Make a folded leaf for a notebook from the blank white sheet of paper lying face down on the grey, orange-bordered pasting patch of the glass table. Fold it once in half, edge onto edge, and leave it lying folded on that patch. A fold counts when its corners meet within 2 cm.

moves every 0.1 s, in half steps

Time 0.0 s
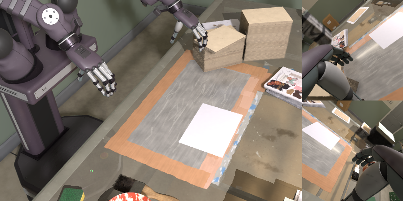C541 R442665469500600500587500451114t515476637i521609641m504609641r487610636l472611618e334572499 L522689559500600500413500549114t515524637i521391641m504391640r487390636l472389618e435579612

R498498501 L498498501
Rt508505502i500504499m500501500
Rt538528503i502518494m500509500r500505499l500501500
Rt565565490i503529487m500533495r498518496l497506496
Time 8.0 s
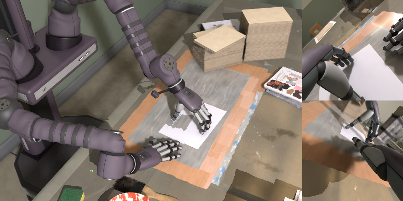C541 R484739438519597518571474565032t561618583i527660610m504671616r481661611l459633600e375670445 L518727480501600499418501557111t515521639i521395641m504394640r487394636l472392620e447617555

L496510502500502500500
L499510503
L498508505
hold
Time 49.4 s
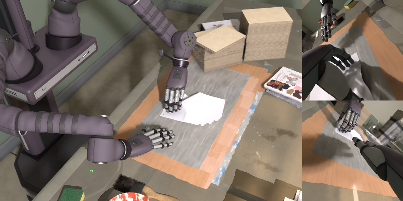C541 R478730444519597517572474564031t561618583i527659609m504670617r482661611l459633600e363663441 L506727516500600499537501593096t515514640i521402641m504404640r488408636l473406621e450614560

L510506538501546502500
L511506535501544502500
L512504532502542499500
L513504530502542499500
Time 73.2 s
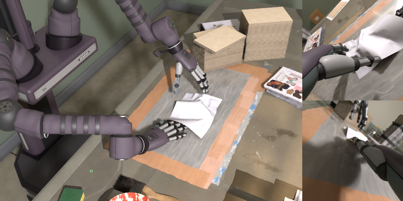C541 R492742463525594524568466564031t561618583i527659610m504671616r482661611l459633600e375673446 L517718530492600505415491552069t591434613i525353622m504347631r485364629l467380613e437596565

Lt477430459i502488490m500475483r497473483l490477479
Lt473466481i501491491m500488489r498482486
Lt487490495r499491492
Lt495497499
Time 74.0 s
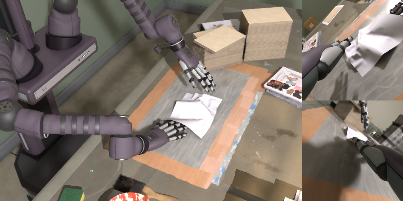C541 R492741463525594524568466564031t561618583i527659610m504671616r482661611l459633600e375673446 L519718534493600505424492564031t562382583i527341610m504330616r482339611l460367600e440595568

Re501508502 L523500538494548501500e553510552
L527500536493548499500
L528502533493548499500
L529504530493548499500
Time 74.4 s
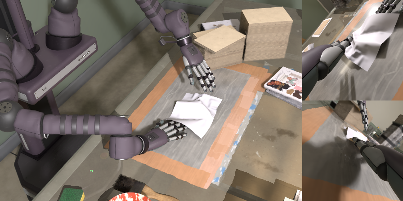C541 R492741463525594524568466564031t561618583i527659610m504671616r482661611l459633600e374674446 L524718539495600503445494583031t562382583i527341610m504330616r482339611l460367600e448597576

L531504527493548499500
L531506522493548499500
L533506517490546498500
L533508512489546496500
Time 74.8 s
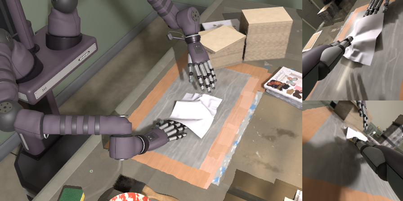C541 R492742463525594524568466564031t561618583i527659610m504671616r482661611l459633600e374674446 L529719542496600500470499595031t562382583i527341610m504330616r482339611l460367600e455603580

L532508506489546496500
L530510501488546495500
L522516491485544492500
L513522480479540488500
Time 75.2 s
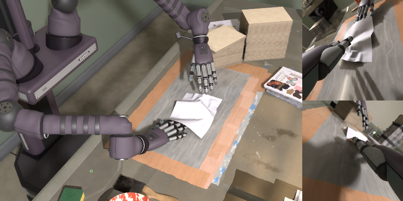C541 R492742464525594524568466564031t561618583i527659610m504671616r482661611l459633600e374674446 L534721542499600494496506600031t562382583i527341610m504330616r482339611l460367600e462612583

L490530467473522487500
L466540459469500487500
L445546456470480488500
L434544457471466492500e493484504
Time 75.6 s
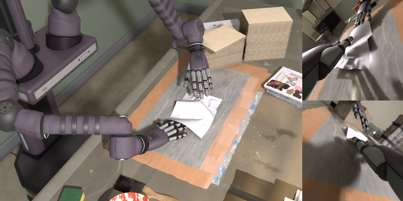C541 R492742464525594524568466564031t561618583i527659610m504671616r482661611l459633600e374674446 L530728534507597477497524597031t562382583i527341610m504330616r482339611l460367600e465614586

L431542461477460494500e488486490
L432540462480458496500e486492476
L447532475485466496500
L469518487
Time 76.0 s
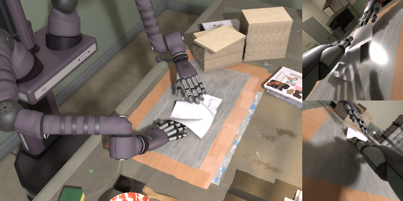C541 R492742463525594524568466564031t561618583i527659610m504671616r482661611l459633600e374674446 L520734527515593468477535591031t562382583i527341610m504330616r482339611l460367600e463612584

hold
hold
hold
hold
L496512497499490494500
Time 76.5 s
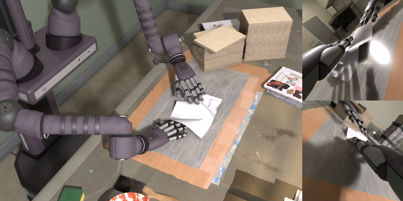C541 R492742464525594524568466564031t561618583i527659610m504671616r482661611l459633600e374674446 L519734527516593468476536590031t562382583i527341610m504330616r482339611l460367600e463612583

L495528494497482490500
L493538495497482490500
L497540499498486492500
L499536503
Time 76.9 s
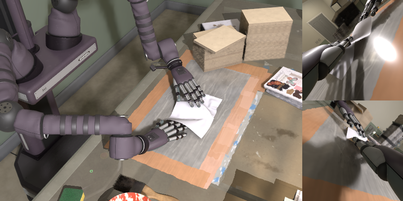C541 R492742463525594524568466564031t561618583i527659610m504671616r482661611l459633600e374674446 L519740526523592468469538587031t562382583i527341610m504330616r482339611l460367600e463616578

L499532503
L498528501
L499524503
L498522501
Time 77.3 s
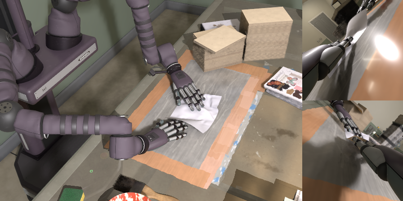C541 R492742463525594524568466564031t561618583i527659610m504671616r482661611l459633600e374674446 L519745526525592468468539587031t562382583i527341610m504330616r482339611l460367600e464620576

L499518503
L498512501l499497496
Lm501500501
hold
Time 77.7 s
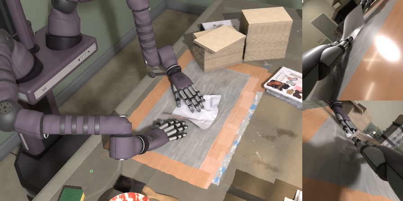C541 R492741464525594524568466564031t561618583i527659610m504671616r482661611l459633600e374674446 L519747526525591467469540586033t561382583i527339608m504328615r482339611l459367600e465622576

hold
Li501503503m501502502
Li501503504
hold
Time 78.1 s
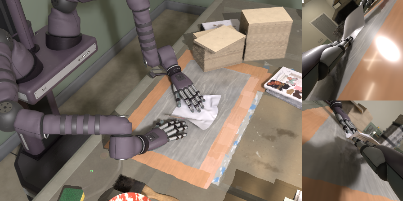C541 R492742464525594524568466564031t561618583i527659610m504671616r482661611l459633600e374674446 L519747526525591467469540586033t562382583i527339608m504328615r482339611l459367600e465622576

Lt499500500i500504505
Lm500502503
hold
Lt501500500
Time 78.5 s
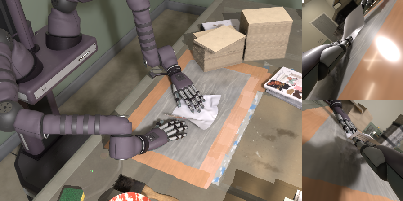C541 R492742464525594524568466564031t561618583i527659610m504671616r482661611l459633600e374674446 L519747526525591467469540586032t561382583i527339608m504329616r482339611l459367600e465622576

Li500504505m501500500
Li500505505
Lm501503502
hold
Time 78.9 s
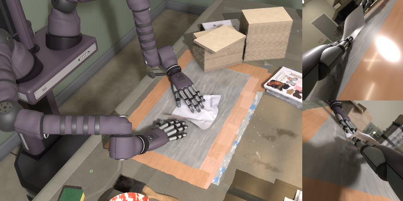C541 R492742463525594524568466564031t561618583i527659610m504671616r482661611l459633600e374674446 L519747526525591467469540586032t562382583i527339608m504328616r482339611l459367600e465622576

Li501505506
hold
Li501505506m500502503
hold
Li501506506
hold
Li501506506
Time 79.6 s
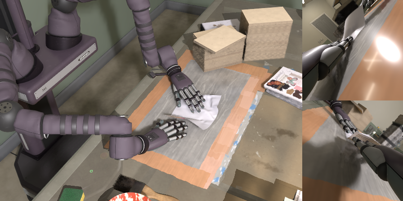C541 R492742463525594524568466564031t561618583i527659610m504671616r482661611l459633600e374674446 L520747526526591466469541586031t561382583i527340609m505330616r482339611l459367600e465622576

hold
R503500501 Li501506507
R510504502
R515506504
R519508506
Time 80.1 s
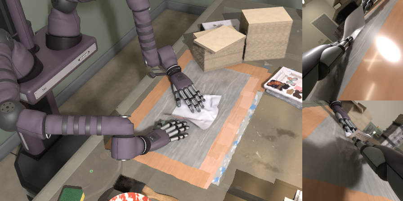C541 R493742464525594524568466564031t561618583i527659610m504671616r482661611l459633600e376674446 L520747526526591466469541586031t561382583i527340609m505330617r482339611l459367600e465622576

R520508508 Lm499502502
R520508513
R517506516
R514504515
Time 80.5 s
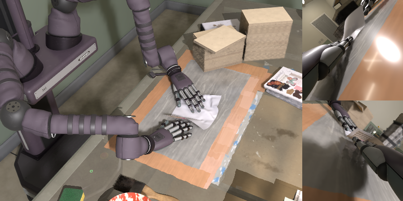C541 R497744465525594524568466564031t561618583i527659610m504671616r482661611l459633600e379675448 L520747526526591466469541586031t561382583i527340609m504330617r482339611l459367600e465622576

R512494514498500501500 Li500507507
R506482513496500502500 Lm499501501
R503468510494500505500
R502458508491500509500 Lm500501501
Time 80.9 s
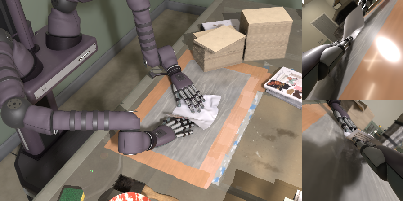C541 R498741467523595522569468565031t561618583i527659610m504671616r482661611l459633600e381673448 L519747525526591466469541586031t561382583i527341609m504330617r482339611l459367600e465622576

R503450510488500513500 Li501507507
R505446515486498516500
R507444519484500517500
R509444522482500518500e532428511 Li501507508m500500501
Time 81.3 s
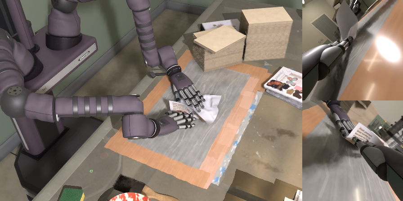C541 R498733469514598514571480567031t561618583i527659610m504671616r482661611l459633600e384662448 L520747525526591466469541586031t561382583i527341609m504330616r482339611l459367600e465622576

R510448524482500518500e538432517
R512454528482500518500e540440522
R509466522485500514500e535454521
R505480515491500509500e521476514 L497506504
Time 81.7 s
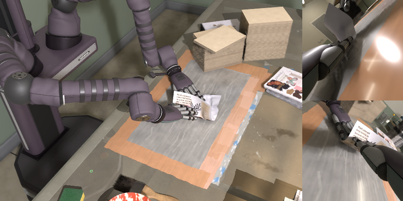C541 R500726472505600504572493569031t561618583i527659610m504671616r482661611l459633600e390651451 L520747526526591466469541586032t561382583i527340609m504329617r482339611l459367600e465622576

hold
R499496503 Lm500501500
hold
hold
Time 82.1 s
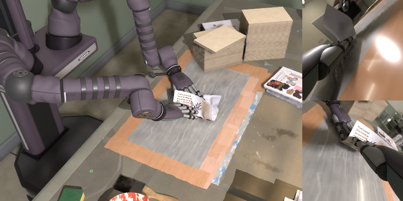C541 R500726473504600503572495569031t561618583i527659610m504671616r482661611l459633600e391650452 L520747526526591466469541586031t561382583i527340610m504330616r482339611l459367600e465622576

hold
R502488508497500504500
R505480515495500507500
R509474522491500509500 Li501508508
R511474526489500510500
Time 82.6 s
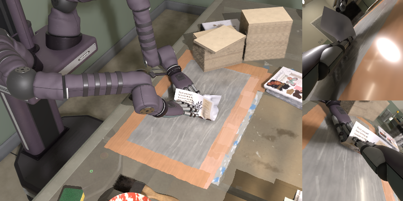C541 R500724474501600501572499569031t561618583i527659610m504671616r482661611l459633600e393647454 L520747526526591466469541586031t561382583i527340610m504330616r482339611l459367600e465622576

R513476530488500513500 Lm500499500
R513480531488500513500
R513484530488500513500 Li500508508
R513486525489500510500
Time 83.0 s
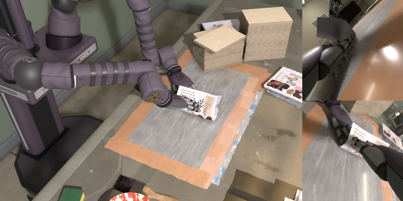C541 R502720479494600495572508569031t561618583i527659610m504671616r482661611l459633600e398642459 L520747526525591466469541586032t561382583i527341610m504329616r482339611l459367600e465622576

R506490517
R504494512
Li500508509
hold
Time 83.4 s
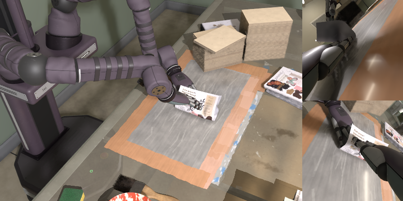C541 R503719481491599492572512568031t561618583i527659610m504671616r482661611l459633600e401641461 L520747526525591466469541586032t561382583i527340609m504329616r482339611l459367600e465622576

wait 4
R498500501
hold
hold
R502498499502504504500
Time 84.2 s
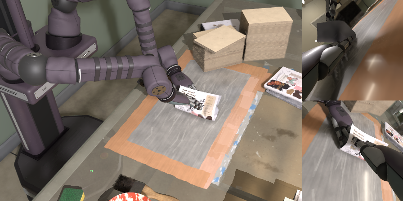C541 R503720481491599492572512568031t561618583i527659610m504671616r482661611l459633600e401641461 L520747526525591466469541586032t561382583i527340610m504329616r482339611l459367600e465622576

R509498500505510506500
R515496499508514507500
R520496499509516509500
R519496497509516509500
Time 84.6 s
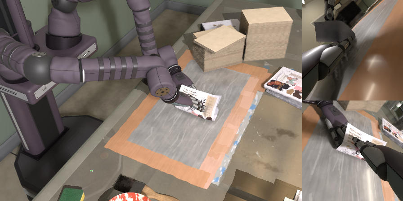C541 R506719481486599497577513563031t561618583i527659610m504671616r482661611l459633600e404642463 L520747526526591466469541586032t561382583i527340610m504329616r482339611l459367600e465622576

R520498499510516511500
R518498500511514508500 Li500509508
R518500500511514508500
R516502501511512508500
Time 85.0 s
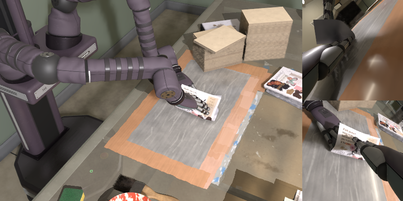C541 R509719481481598504581513557031t561618583i527659610m504671616r482661611l459633600e408645467 L520747525525591466469541586032t561382583i527341609m504329616r482339611l459367600e465622576

R515502499510512506500 Li500510510
R510502502 Li500508509
R504500500504504503500
R499500503501502502500 Li500509510
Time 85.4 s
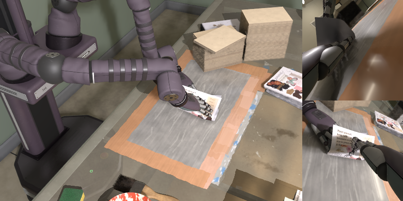C541 R510720481478597509583513554031t561618583i527659610m504671616r482661611l459633600e411648471 L520747526526591466469541586032t561382583i527341610m504329616r482339611l459367600e465622576

Li500509509
R498498501
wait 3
R500502504
R503504510 Li500508509
